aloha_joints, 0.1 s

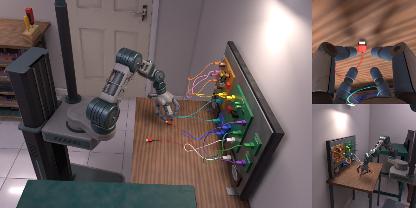R joints 29 -100 40 97 34 37 23, 487 256 57, 42 -14 -90, 83 47 31, 46, tips 0 -33 157, 32 0 157, 0 32 157, -32 0 157. Torso joints 580. Base. Camera 528 -918 1068, -9 78 -62, 98 18 9
[0.502, -1.739, 0.699, 1.697, 0.585, 0.653, 0.395, 0.29, 0.000, -0.033, 0.157, 0.032, 0.000, 0.157, 0.000, 0.032, 0.157, -0.032, 0.000, 0.157, 0.580, 0.000, 0.000, 0.000]

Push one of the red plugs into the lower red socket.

[0.509, -1.731, 0.711, 1.698, 0.576, 0.637, 0.392, 0.28, 0.000, -0.033, 0.157, 0.032, 0.000, 0.157, 0.000, 0.032, 0.157, -0.032, 0.000, 0.157, 0.580, 0.000, 0.000, 0.000]
